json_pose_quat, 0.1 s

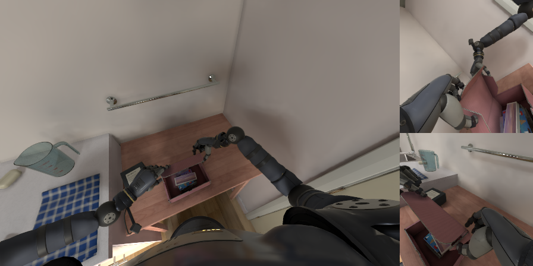R 439 -64 167, -29 38 -88, 81 59 -1, 26, tips 16 19 125, 15 75 125, 7 44 74, -10 40 66, -22 39 59. L 367 104 193, 52 -51 -69, -39 58 -72, 43, tips 15 -7 124, 15 -87 125, 5 -44 74, -10 -40 66, -21 -39 59. Base. Head -10 52. Camera 124 -13 762, 61 -11 -79, -17 -98 0
{"right": {"position": [0.439, -0.064, 0.167], "rotation": [0.225, -0.439, -0.863, -0.108], "gripper": 0.026, "thumb": [0.016, 0.019, 0.125], "index": [0.015, 0.075, 0.125], "middle": [0.007, 0.044, 0.074], "ring": [-0.010, 0.040, 0.066], "little": [-0.022, 0.039, 0.059]}, "left": {"position": [0.367, 0.104, 0.193], "rotation": [0.178, -0.294, 0.871, -0.350], "gripper": 0.043, "thumb": [0.015, -0.007, 0.124], "index": [0.015, -0.087, 0.125], "middle": [0.005, -0.044, 0.074], "ring": [-0.010, -0.040, 0.066], "little": [-0.021, -0.039, 0.059]}, "base": [0.000, 0.000, 0.000], "head": [-0.176, 0.907]}

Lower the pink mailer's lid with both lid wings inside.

{"right": {"position": [0.435, -0.066, 0.165], "rotation": [0.213, -0.435, -0.866, -0.121], "thumb": [0.017, 0.019, 0.125], "index": [0.015, 0.076, 0.125], "little": [-0.021, 0.039, 0.059]}, "left": {"position": [0.363, 0.100, 0.190], "rotation": [0.180, -0.284, 0.872, -0.355], "thumb": [0.016, -0.008, 0.124], "middle": [0.005, -0.044, 0.075]}}
